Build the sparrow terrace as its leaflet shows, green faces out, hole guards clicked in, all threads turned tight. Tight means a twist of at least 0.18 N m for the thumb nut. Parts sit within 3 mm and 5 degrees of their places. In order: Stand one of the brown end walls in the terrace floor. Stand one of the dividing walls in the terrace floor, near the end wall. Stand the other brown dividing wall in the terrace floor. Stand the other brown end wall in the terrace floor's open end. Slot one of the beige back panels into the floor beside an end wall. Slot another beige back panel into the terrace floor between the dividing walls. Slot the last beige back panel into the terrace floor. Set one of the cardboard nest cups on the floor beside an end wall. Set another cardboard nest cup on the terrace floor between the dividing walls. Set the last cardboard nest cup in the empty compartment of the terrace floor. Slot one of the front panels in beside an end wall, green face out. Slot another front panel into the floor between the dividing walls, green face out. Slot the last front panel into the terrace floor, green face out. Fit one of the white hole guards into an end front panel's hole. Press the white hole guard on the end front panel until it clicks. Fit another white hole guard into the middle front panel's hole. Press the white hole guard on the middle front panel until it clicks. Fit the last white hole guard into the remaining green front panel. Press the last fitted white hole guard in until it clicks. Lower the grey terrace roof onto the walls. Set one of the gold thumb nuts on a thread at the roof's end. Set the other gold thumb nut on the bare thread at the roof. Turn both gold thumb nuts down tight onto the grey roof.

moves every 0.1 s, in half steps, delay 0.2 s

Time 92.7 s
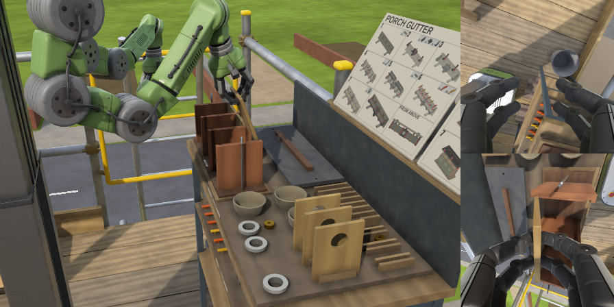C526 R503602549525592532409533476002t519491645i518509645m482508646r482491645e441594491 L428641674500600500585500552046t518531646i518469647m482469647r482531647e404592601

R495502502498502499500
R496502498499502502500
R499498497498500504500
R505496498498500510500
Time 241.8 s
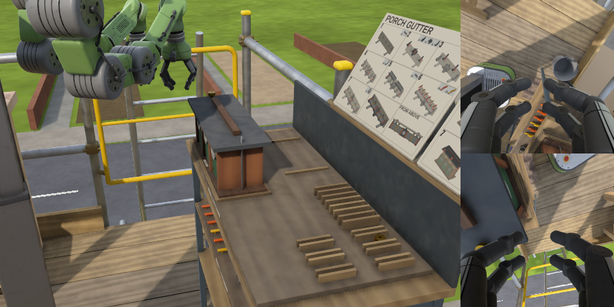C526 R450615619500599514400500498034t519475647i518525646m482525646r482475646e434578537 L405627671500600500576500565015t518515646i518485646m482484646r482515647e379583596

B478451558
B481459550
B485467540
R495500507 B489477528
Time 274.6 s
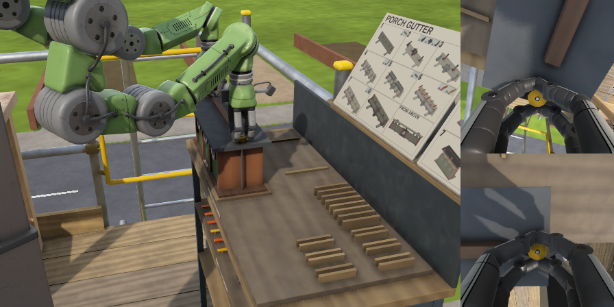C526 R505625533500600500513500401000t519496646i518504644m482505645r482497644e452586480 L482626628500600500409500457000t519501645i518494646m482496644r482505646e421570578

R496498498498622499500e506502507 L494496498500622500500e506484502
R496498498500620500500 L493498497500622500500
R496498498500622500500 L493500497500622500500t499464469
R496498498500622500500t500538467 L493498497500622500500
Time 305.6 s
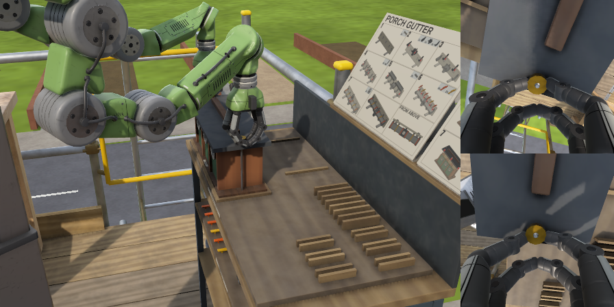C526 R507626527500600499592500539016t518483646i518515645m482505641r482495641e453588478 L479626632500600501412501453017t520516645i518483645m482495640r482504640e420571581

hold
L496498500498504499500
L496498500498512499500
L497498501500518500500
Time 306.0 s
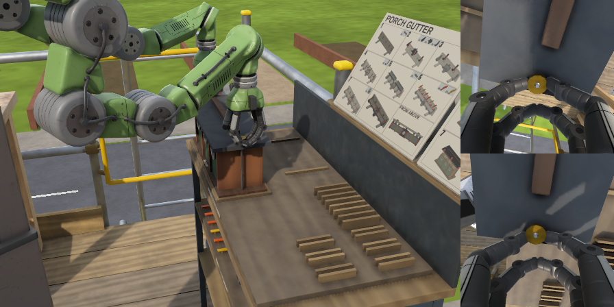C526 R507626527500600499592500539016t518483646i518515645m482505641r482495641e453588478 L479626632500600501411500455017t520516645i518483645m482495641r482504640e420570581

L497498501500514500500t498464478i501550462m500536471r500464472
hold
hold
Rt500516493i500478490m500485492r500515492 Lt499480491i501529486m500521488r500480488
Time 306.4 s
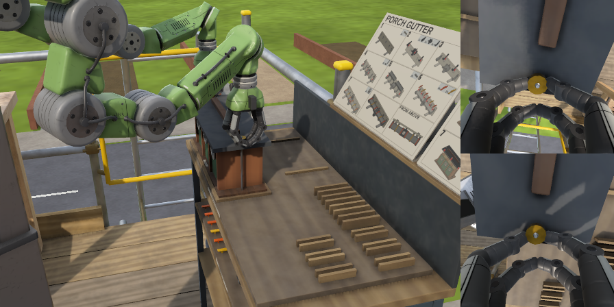C526 R507626527500600499592500539016t518483646i518515645m482505641r482495641e453588478 L479626633500600501408500461017t520516645i518483645m482495641r482504641e421570581

Rt500501500i500499500m500499500r500501500 L494496500t500500499i500501500m500501500r500499500
Rt500499500i500501500m500501500r500499500 Lt500501500i500499500m500499500r500501500
Rt500499500i500501500m500501500r500499500 Lt500501500i500499500
Rt500500499i500501499m500501499r500499499 Lt500501499i500499499m500499499r500501499
Rt500500499i500501500m500502500r500498500 Lt500501500i500498500m500499500r500501500
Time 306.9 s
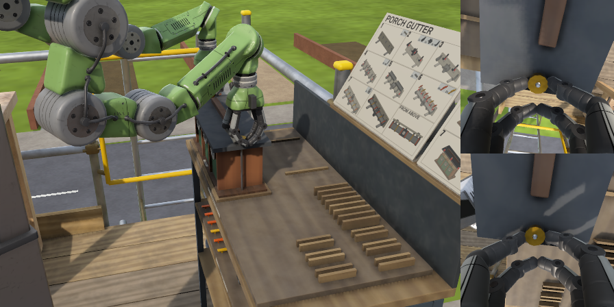C526 R507626528500600500592500539022t518479647i518517646m482507642r482493642e453588479 L479626633500600501408500462022t521519645i518481646m482493642r482507642e421570581

Rt500493499i500509500m500513502r500486502 Lt499509500i500491500m500486502r500514502
Rt501488500i500512501m500519504r500481504 Lt498514501i500488501m500481504r500519504
Rm500518504r500482504 Lt498510501i500491501m500481504r500519504
Rt500497500m500512502r500488502 Lt499503501m500488503r500512503
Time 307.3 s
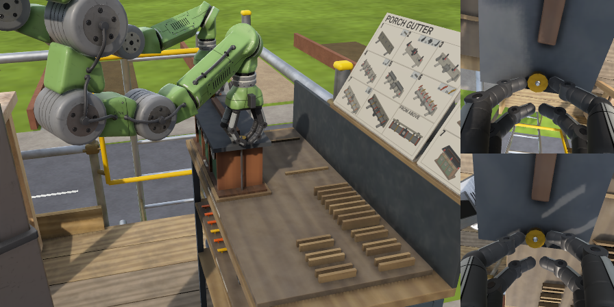C526 R507625529500600500592500539036t518472646i518524646m482517644r482483644e453588479 L479626633500600501407500462037t520527646i518474646m482483644r482517643e421570581

Rt500501500m500507501r500493501 Lm500493501r500507501
hold
R496498498i500501500 Lm500498500r500502500
R496496498
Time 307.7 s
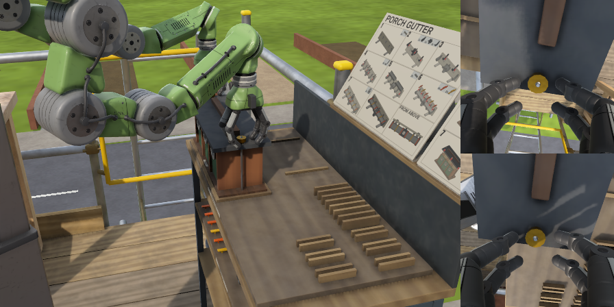C526 R507626529500600500592500539045t518469646i518530647m482529646r482471646e453588479 L479626633500600501407500462045t519530647i518470647m482471646r482529646e421570581

R502482501 L489480495
R510458502 L479450493e497506501
R532440507 L461426490
R557436515 L437416485
R576436521 L432422482
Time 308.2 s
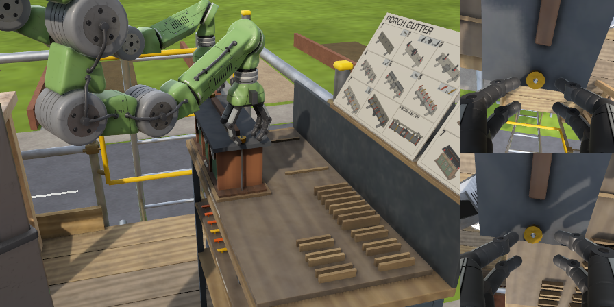C526 R508621529500600500592500539045t519469646i518530647m482530646r482470646e454585479 L478621633500600501407501462044t519530647i518470647m482470646r482530646e420571581

R578442520 L445440486
R569448516 L463460491
R552460511 L479482493
R530474506
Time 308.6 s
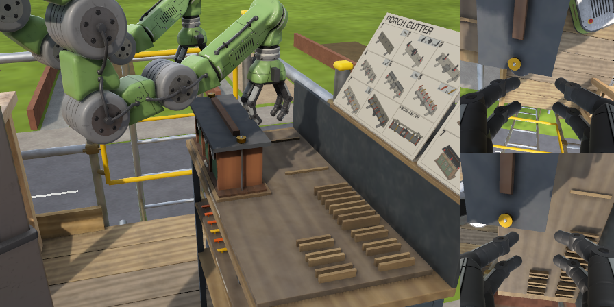C526 R525607533499600500592501539045t519469646i518530647m482530646r482470646e469570489 L466605630501600501407502462044t519530647i518470647m482470646r482530646e413571578

R510488502
hold
Re498488499
Re500486500 Le507502505
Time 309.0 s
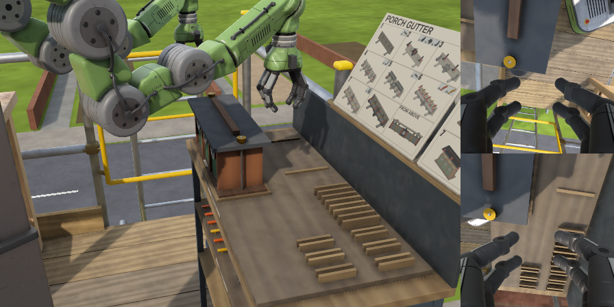C526 R531603534499600500592501539045t519469646i518530647m482530646r482470646e473567490 L465604629500600501407500462044t519530647i518470647m482470646r482530646e412569578

hold
hold
hold
hold
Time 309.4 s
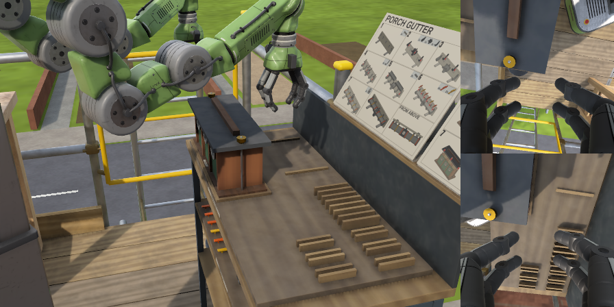C526 R531603535500600500592500539045t519469646i518530647m482530646r482470646e472565490 L465603629500600501407500462044t519530647i518470647m482470646r482530646e412569578

L494496498
R494500500 L495496496
L496496494
hold
R496500498
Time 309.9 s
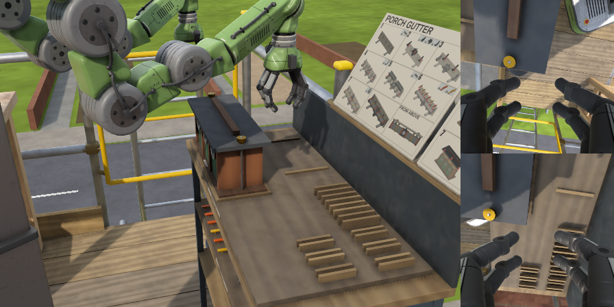C526 R531603535499600500592500539045t519469646i518530647m482530646r482470646e472566490 L465603629500600501407500462044t519530647i518470647m482470646r482530646e412569578

hold
hold
hold
hold
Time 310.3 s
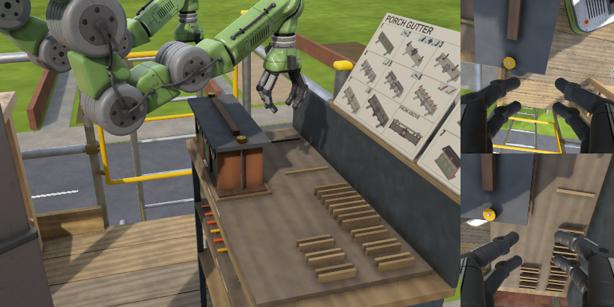C526 R531604534499600500592500539045t519469646i518530647m482530646r482470646e472566490 L465603629500600501407500462044t519530647i518470647m482470646r482530646e412569578

hold
hold
hold
hold
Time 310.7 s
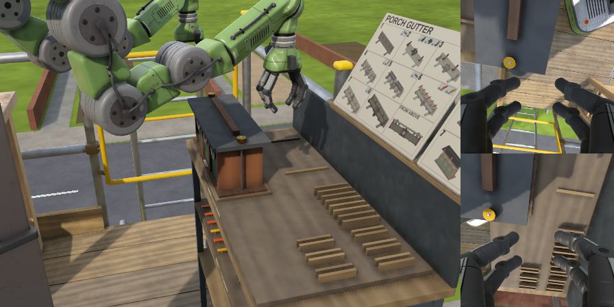C526 R531604534500600500592500539045t519469646i518530647m482530646r482470646e472566490 L465603629500600501407500462044t519530647i518470647m482470646r482530646e412569578

hold
hold
hold
hold
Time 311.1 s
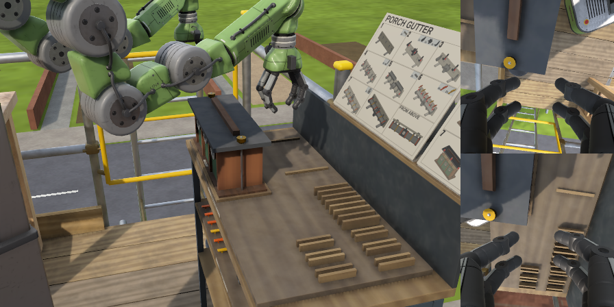C526 R531604534500600500592500539045t519469646i518530647m482530646r482470646e472566490 L465603629500600501407500462044t519530647i518470647m482470646r482530646e412569578

done
